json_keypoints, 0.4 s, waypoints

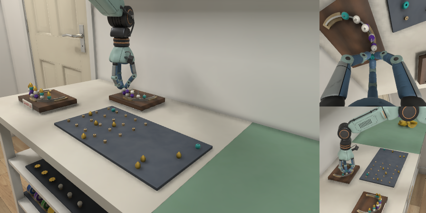R 621 245 69, 1 1 -100, -62 78 0, 9, tips 0 -13 146, 11 6 146, -11 6 146. Base. Camera 57 -414 303, 72 60 -35, 65 -76 4
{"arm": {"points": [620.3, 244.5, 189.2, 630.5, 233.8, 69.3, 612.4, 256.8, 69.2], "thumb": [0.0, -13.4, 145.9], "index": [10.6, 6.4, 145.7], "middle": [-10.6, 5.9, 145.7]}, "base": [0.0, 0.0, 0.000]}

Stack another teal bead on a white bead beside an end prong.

{"arm": {"points": [620.4, 244.5, 184.6, 631.0, 233.4, 64.6, 612.1, 257.2, 64.6], "thumb": [0.0, -14.6, 146.1], "index": [11.7, 7.4, 145.7], "middle": [-11.6, 6.9, 145.7]}, "base": [-0.1, 0.2, 0.000]}
